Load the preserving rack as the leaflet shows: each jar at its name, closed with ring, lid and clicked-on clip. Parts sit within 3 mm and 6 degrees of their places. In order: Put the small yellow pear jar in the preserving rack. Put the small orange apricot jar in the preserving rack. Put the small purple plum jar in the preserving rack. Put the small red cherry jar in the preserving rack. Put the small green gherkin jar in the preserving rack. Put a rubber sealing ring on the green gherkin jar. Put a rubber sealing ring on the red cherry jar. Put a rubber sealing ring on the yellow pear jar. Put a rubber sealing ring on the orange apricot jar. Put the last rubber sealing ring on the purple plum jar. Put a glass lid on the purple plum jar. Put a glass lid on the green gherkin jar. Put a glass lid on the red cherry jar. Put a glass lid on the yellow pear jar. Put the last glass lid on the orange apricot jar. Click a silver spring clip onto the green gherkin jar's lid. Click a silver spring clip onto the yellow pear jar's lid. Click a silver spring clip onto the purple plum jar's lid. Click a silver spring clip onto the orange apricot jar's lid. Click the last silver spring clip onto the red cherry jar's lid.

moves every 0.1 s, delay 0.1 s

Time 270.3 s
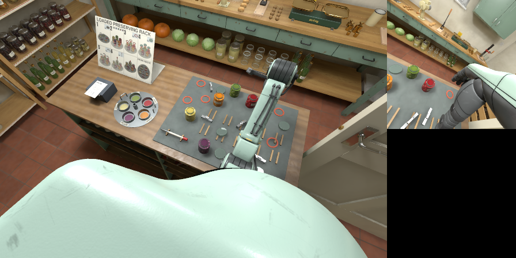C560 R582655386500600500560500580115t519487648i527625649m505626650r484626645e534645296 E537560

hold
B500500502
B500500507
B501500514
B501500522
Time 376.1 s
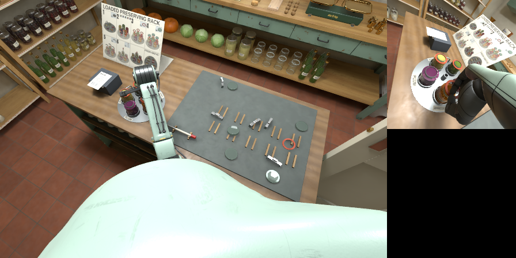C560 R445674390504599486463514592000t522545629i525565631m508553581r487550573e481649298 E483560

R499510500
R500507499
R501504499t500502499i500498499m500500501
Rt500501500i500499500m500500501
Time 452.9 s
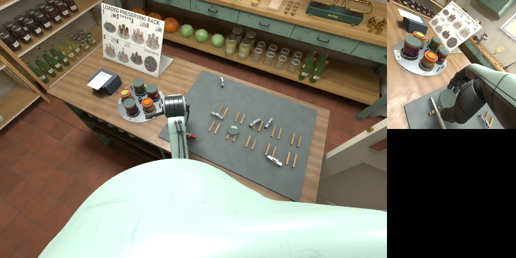C560 R475674372500600498489502599051t519517649i531587650m508588650r487551567e494661268 E483560

R455489528501493501500
R455489528500493501500
R455489528500492501500
R454490529501492501500
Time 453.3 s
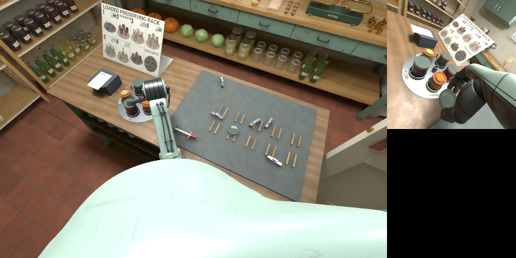C560 R455669384500600498478502598051t519517649i531587650m508588650r487551567e487656284 E483560

R454490529501492501500
R455491529501493501500
R455493529501493501500
R454495529501492501500
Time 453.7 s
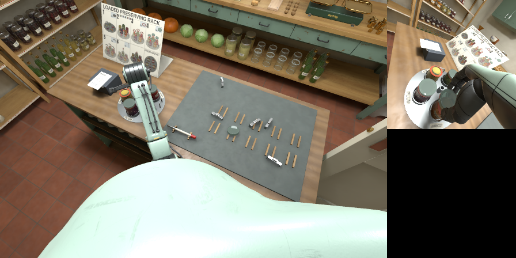C560 R435666397500600498467502594051t519517649i531587650m508588650r487551567e478648298 E483560

R455497528501493501500
R459499526501494501500
R465502522501494501500
R477507515501495501500
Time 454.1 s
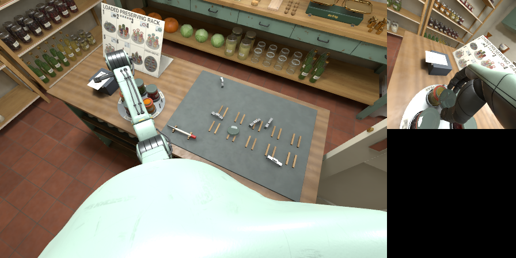C560 R415665408500600497457502590051t519517649i531587650m508588650r487551567e468637310 E483560

R488511509
R496509504501499501500
hold
hold
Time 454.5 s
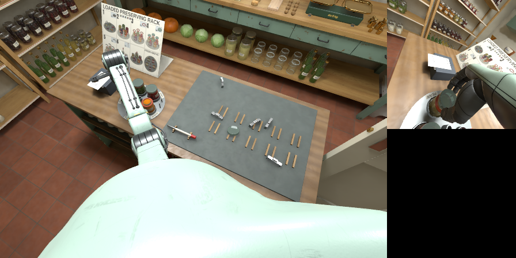C560 R410668411500600498454502589051t519517649i531587650m508588650r487551567e465633313 E483560

hold
hold
hold
R500506501501500499500
R500512502501500498500
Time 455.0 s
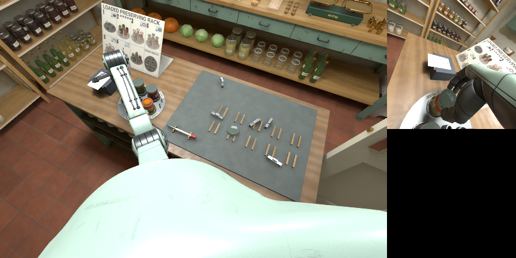C560 R410668411499600498454501589051t519517649i531587650m508588650r487551567e465633313 E483560

R499513501500500498500
R500509501
R500508500
R501508499t500510499i500494499m500496499r500501500
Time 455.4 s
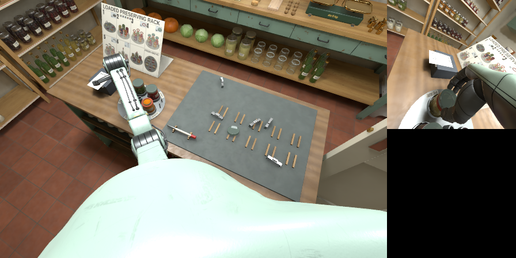C560 R410673412502600499454502589051t519517649i531587650m508588650r487551567e465633313 E483560

Rt500503500i500498500m500499500
R500501500t500499500i500501500m500501500r500499500
Rr500499500
Rt500499500i500501500m500501500
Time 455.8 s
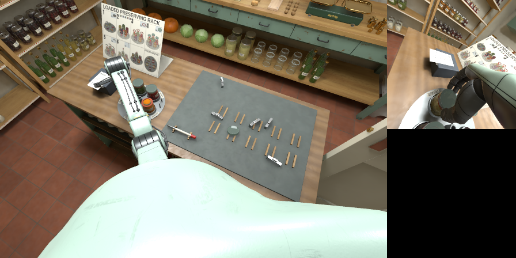C560 R410675412501600499454502589054t519515649i531588651m508588650r487551568e465634312 E483560

Ri500501500m500501500
Rt500497500i500503500m500503500
Rt500496500i500504500m500504500
Rt500497500r500500501
Rt500501500i500505500m500504500r500499506
Rt501503500r500497507
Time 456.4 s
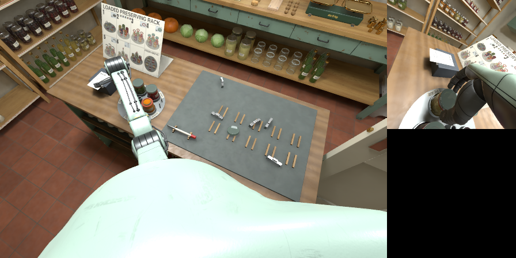C560 R410675412502600499454502589062t519512649i531592651m508593650r487550568e465634312 E483560

Rt501504500r500498508
Rt500504500r500499506
Rt500503500r500501505
hold
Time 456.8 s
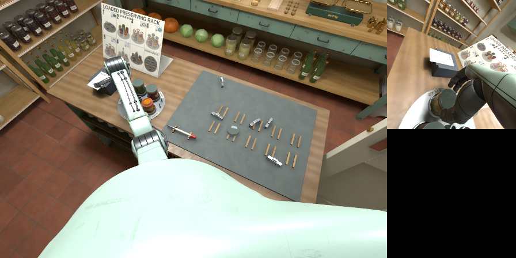C560 R410675412502600499454502589062t519515649i531596651m508595650r487548576e465634312 E483560

R500498500i500499500
R500491500t500502500
R502483500500501500500t500499500i500502500m500502500
R512479496500504499500t500495500i500506500m500506500
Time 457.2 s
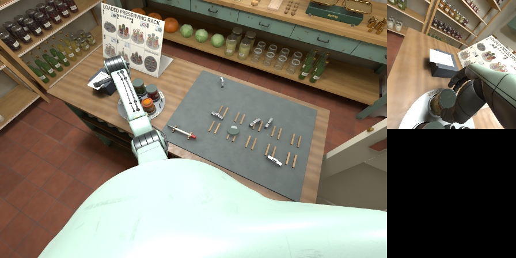C560 R410674412502600499454502589060t519517649i531595651m508595650r487549579e465633312 E483560

R524481491499507498500t500494500m500506500
R535488487498510498500
R544494485498512498500
R549500483498513497500
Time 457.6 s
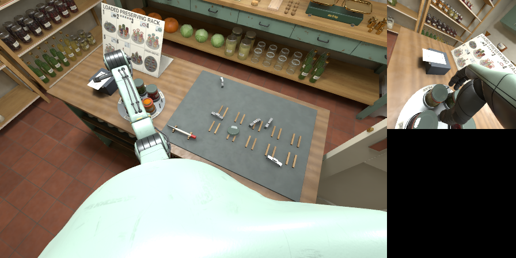C560 R420666409503600498463503593070t519512649i531601651m508601650r487549580e468637310 E483560

R551502483498513497500
R551504482498513497500
R551504482497513497500
R551505482497513497500
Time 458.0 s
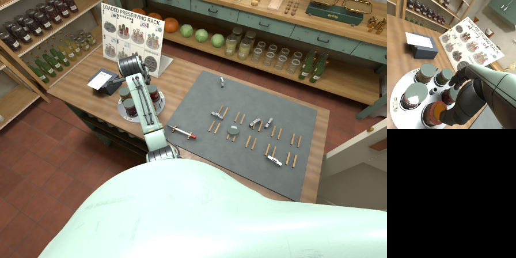C560 R442666401505600496482505598071t519511649i531601651m508602650r487549580e476645302 E483560

R551506482498512496500
R551507482498513496500
R551507482498513497500
R551507482497513497500
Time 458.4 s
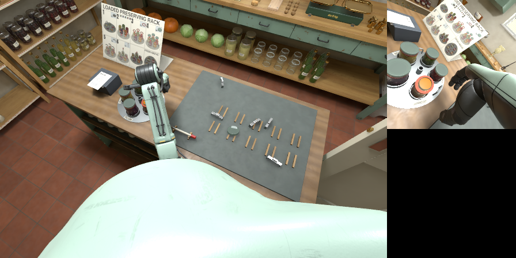C560 R464668393508599492501508600071t519511649i531601651m508602650r487549580e483651295 E483560

R551507483497513497500
R552508483498513497500
R552508482498513496500
R551507482498513496500
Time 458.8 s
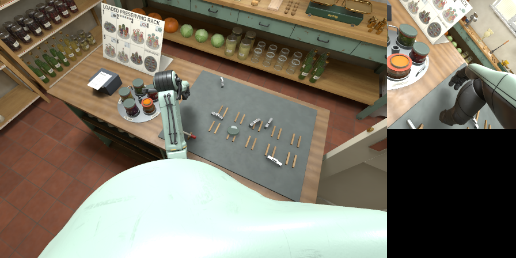C560 R486671385509599488521510597071t519511649i531601651m508602650r487549580e490654288 E483560

R550506482498513497500
R551506482498513497500
R551506483498513497500
R551505482498513497500
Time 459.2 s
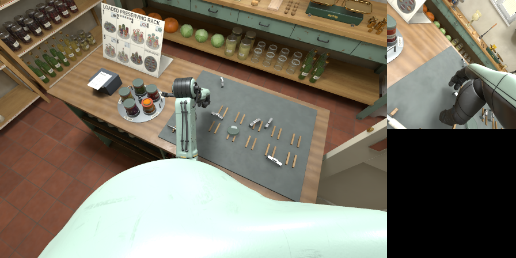C560 R506674378510598484538511592071t519511649i531601651m508602650r487549580e496657283 E483560

R551504482498513496500
R551503483499513496500
R550502483499512497500
R546503484498511497500
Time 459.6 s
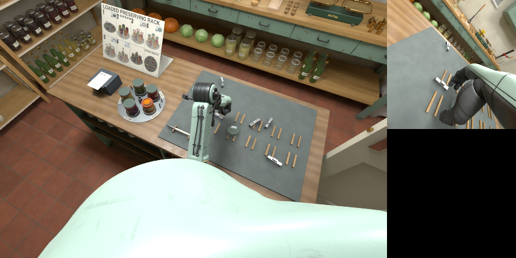C560 R531676369510597479558511581071t519511649i531601651m508602650r487549580e501658280 E483560

R539504487498510497500
R527508491499507498500
R515512495500505498500
R506509498
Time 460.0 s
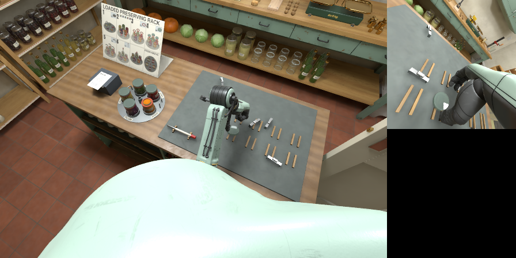C560 R548678363509597476569511572071t519511649i531601651m508602650r487549580e505658279 E483560

hold
hold
R498507501499500500500t500502500m500498500
R498514501i500501500m500499500
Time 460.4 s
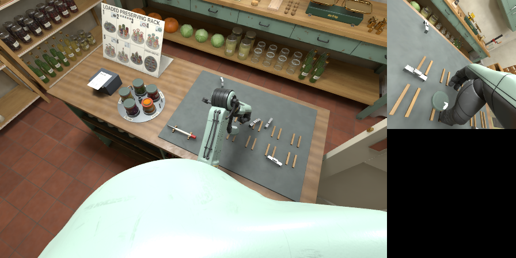C560 R550680363510597476571510570071t519511649i531601651m508602650r487549580e505658278 E483560

R498518500t500506500i500499500m500497500r500500499
R499519499t500501500i500500499m500499500r500499500
R500515498i500501500
R501510498i500498500m500499500r500500501
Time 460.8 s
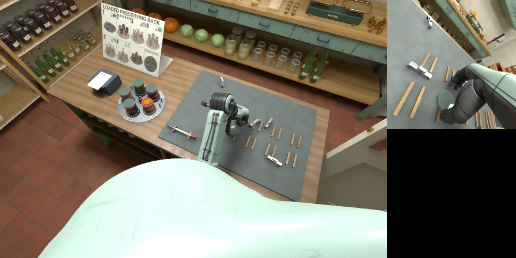C560 R549687363510596475571511570066t520515649i531601650m508599650r487549579e504659275 E483560

R501505499
R500504499
R500504499499500500500i500498500
Rt500501500m500498500
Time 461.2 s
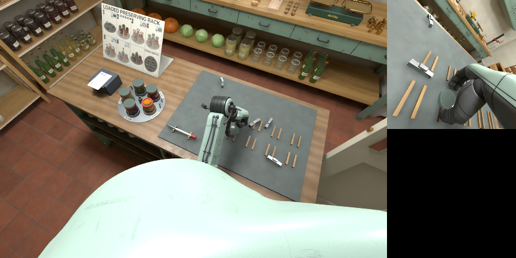C560 R549689363510597476571510570066t519514649i531600650m508599650r487549580e504659274 E483560

Rt500505500i500495500m500495500
Rm500495500
Rm500495500
R499503498t500504500i500495500m500494500
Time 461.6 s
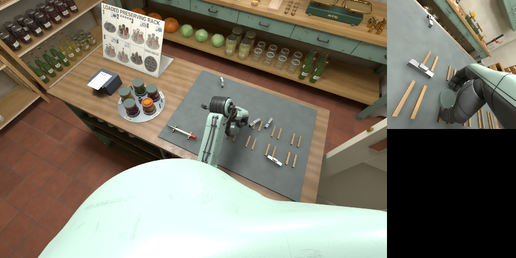C560 R549689363511597477571509570061t519517649i531599650m508594650r487549580e504659274 E483560

Rt500504500m500494500
Rt500504500i500495500m500498500
Rt500499500i500495500m500500499
hold
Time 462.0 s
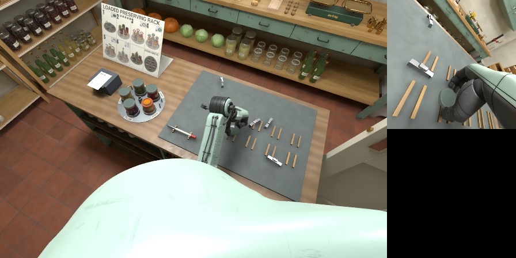C560 R549689363511597476571509570055t520519649i530596650m508591650r487549580e503659274 E483560

Ri500495500
Ri500495500
hold
Ri500495500
Ri501495500
Ri501495500
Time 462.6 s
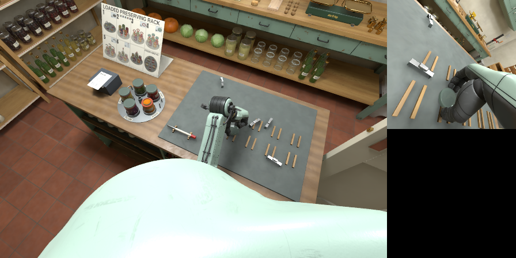C560 R549689362511597476571509570055t519518649i530593650m508591650r487549580e503659274 E483560

Ri500494500
Rt500505500i500498500m500499500r500500499
Rt500509499i500496499m500497499r500500497
Rt501513498i500495499m500495499r500500496
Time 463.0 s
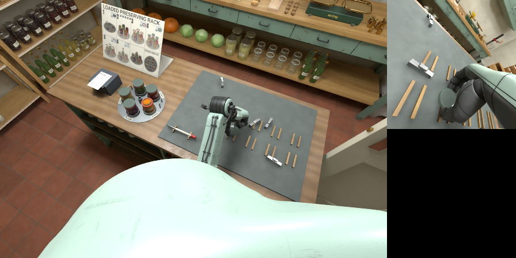C560 R549689362511597476571509570054t519518649i531591650m508591649r487549580e503659274 E483560

Ri500494499
Rt501511498i499492499m500494499r500500497
Ri499493499r500500497
Rr500500497
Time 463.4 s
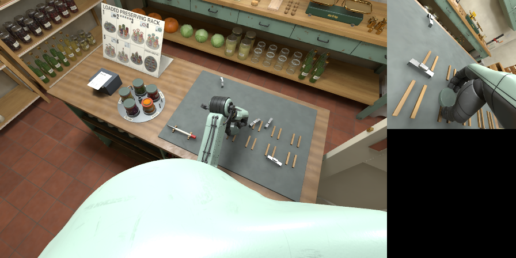C560 R549689362511597476571510570051t520521648i531591650m508590649r487549575e503659274 E483560

R499501499i500493499r500500497
R496495499499498501500r500501497
R491488499499496501500
R477487502500492502500i499493499r500501497
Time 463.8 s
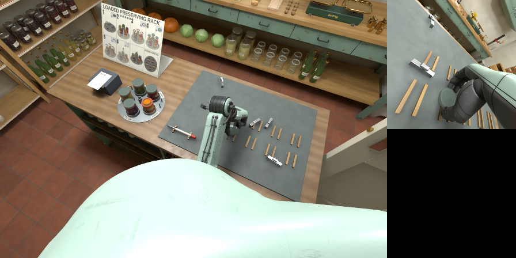C560 R548688362510596476569510571051t520520648i531591650m508590649r487549571e503659274 E483560

R463491504501488502500
R453495505502486502500
R449495507502484503500r500501498
R449492510502484504500
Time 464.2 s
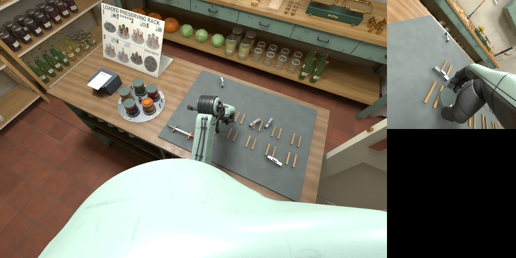C560 R531685364512597480555510583051t520520648i531590650m508589649r487550569e500660271 E483560

R450490512502484504500
R451487513502484504500
R451485515502484504500
R452484516503484504500
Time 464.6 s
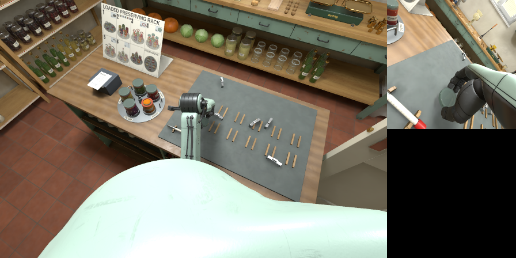C560 R509680370512598486532510594051t520520648i531590650m508589649r487551567e497660271 E483560

R453483517503484504500
R453482517502483504500
R453482518502483504500
R454484518502484504500
